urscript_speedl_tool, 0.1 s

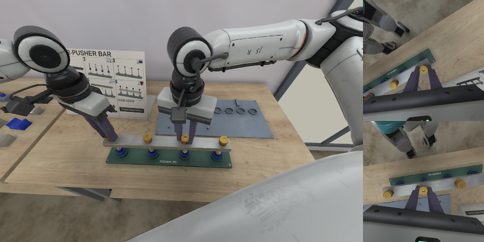R 12 350 224, 0 100 0, -94 0 33, 27. L -235 350 235, 0 100 0, -91 0 41, 27. Base. Head -20 50. Camera 481, 0 76 64, 100 0 0

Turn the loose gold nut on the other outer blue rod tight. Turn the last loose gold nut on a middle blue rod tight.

speedl(in_tool([0.007, -0.001, 0.000, 0.00, 0.00, -1.99]), a=5) # right
rq_move(171) # right
speedl(in_tool([0.000, -0.001, 0.000, -0.07, 0.03, -2.01]), a=5) # left
rq_move(171) # left
set_base([0.000, 0.000, 0.00])
set_head([0.00, 0.00])
